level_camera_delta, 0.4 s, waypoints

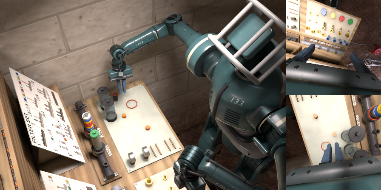R -173 1373 1132, 4 94 -34, -92 -10 -38, 11. L 90 1117 491, 0 100 0, 48 0 -88, 110. Base. Camera 1530, -4 78 62, 100 5 0

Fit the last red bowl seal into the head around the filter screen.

R510610517502496488500 L500500500 B500500500
